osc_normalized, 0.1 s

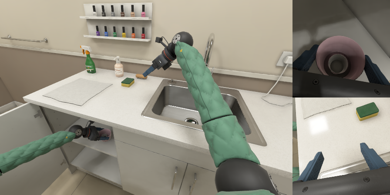R 961 -28 1096, 8 70 -71, 99 -11 0, 80. L 902 290 581, 66 -48 -57, -59 -81 0, 93. Camera 347 -229 1328, 81 28 -52, 34 -94 2

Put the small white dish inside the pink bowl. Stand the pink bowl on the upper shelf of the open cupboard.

[-0.003, -0.002, 0.002, 0.000, 0.000, 0.000, -0.45, 0.000, -0.001, -0.018, 0.000, 0.000, 0.000, -0.59]
